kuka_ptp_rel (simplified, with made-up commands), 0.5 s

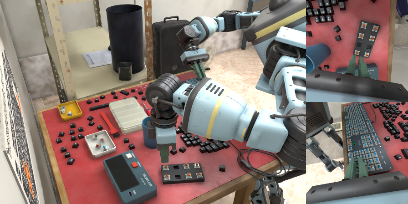R joints 114 18 -86 92 124 -75 101, 402 51 788, -59 45 -67, 57 82 5, 10. L joints 135 109 -92 111 90 -97 35, 318 591 811, 0 -1 -100, -54 84 -1, 10. Torso joints 259. Base. Camera 70 1089 1346, 41 -73 -54, -88 -48 -2

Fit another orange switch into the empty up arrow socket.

R: GRIP(9.8)
L: PTP_REL {A1 -2.16, A2 0.49, A3 -2.87, A4 0.74, A5 -1.22, A6 4.39, A7 -0.25}
L: GRIP(9.8)
